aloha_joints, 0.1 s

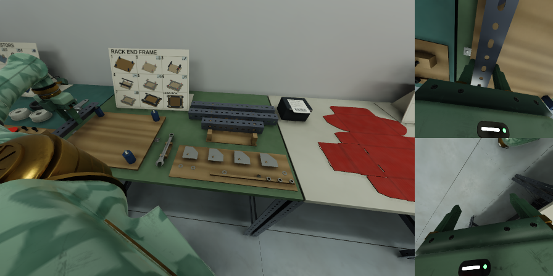R joints 41 122 -22 122 148 -99 47, 341 -457 208, 0 -1 -100, 0 100 -1, 110. L joints 115 114 -93 56 120 -114 -165, 139 798 74, 0 0 -100, 58 -82 0, 39. Torso joints 218. Base. Head 42 46. Camera 179 55 448, 51 47 -72, 67 -74 0
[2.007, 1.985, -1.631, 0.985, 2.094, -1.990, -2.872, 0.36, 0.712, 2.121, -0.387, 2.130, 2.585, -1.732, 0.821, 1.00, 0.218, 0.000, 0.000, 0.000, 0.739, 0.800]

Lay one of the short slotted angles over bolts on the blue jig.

[2.010, 1.980, -1.645, 0.977, 2.093, -1.982, -2.878, 0.00, 0.713, 2.121, -0.389, 2.129, 2.585, -1.732, 0.820, 1.00, 0.219, 0.000, 0.000, 0.000, 0.737, 0.799]
